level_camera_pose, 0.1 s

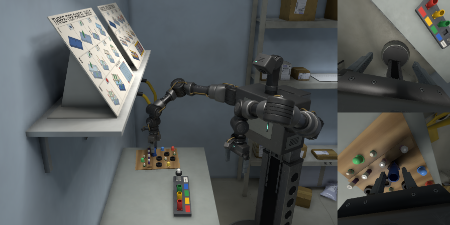R -107 1004 1823, 0 100 0, 30 0 96, 44. L 316 774 1249, 0 100 0, -50 0 87, 110. Base. Camera 1060, 0 37 93, 100 1 0
R473751706500600500530500596044 L579694562500600500450500587110 B500500500

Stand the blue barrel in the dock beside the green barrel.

R473751706500600500530500596023
